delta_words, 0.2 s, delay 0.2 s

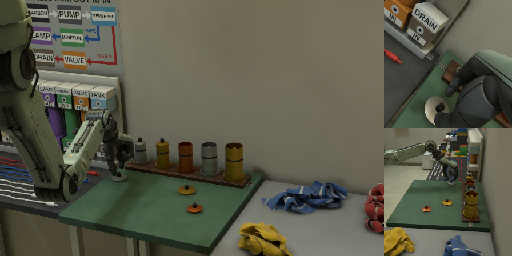R -288 849 1858, 1 100 4, 35 -4 94, 19, tips 19 30 148, 20 83 150, 8 53 90, -13 48 80. Base. Camera 895, -1 36 93, 100 4 0

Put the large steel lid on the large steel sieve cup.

R right 2 down 16 near 1 tipaway 0 close 10t500506500i501493500m500500500r500500500 B500500500
